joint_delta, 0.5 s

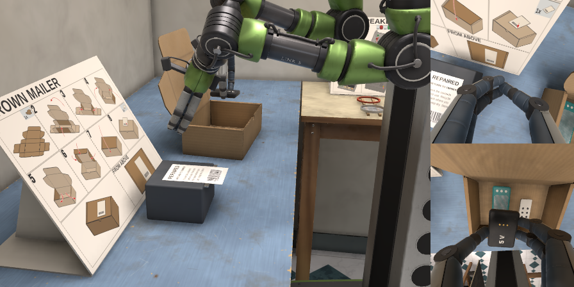R joints -13 -14 125 37 -93 120, 365 -87 954, 0 0 -100, -15 -99 0, 43, tips 0 -29 144, 12 33 146, -12 28 146. L joints -5 -12 116 39 -78 87, 475 122 931, 42 0 -91, 0 -100 0, 0, tips 0 3 144, 12 -5 146, -12 -5 146. Torso joints 722. Base. Camera 408 1092 1252, -1 -94 -35, -100 2 -1

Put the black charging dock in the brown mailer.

R501496487500517488485t500528491i500476494m500475492 L500501499500500500500t500500500i500501500m500500500 B500500500
